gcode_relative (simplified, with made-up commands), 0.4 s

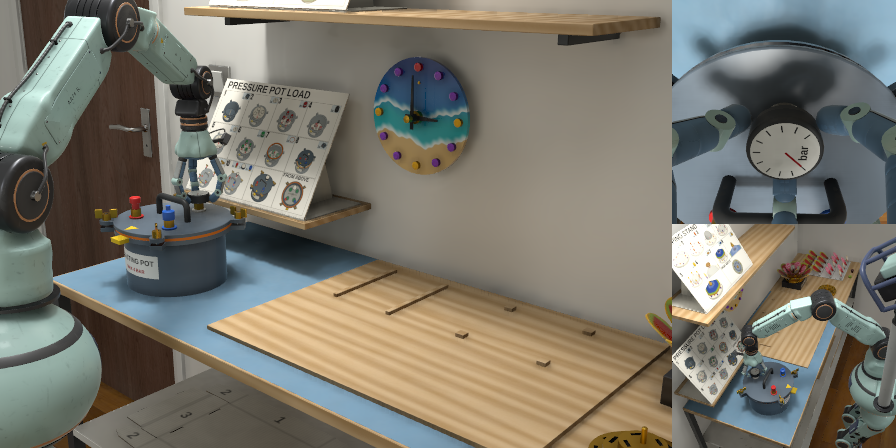R 549 242 179, 0 -2 -100, -46 -89 1, 50, tips 0 -33 146, 28 17 146, -29 17 146. Base. Camera -556 -1195 658, 70 65 -29, 68 -74 0

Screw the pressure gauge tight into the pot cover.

G91 G1 X-0.3 Y0.4 Z0.2 A-0.2 B-0.1 C50.7 S50.1
M100 (thumb) 0.0 1.1 -0.1
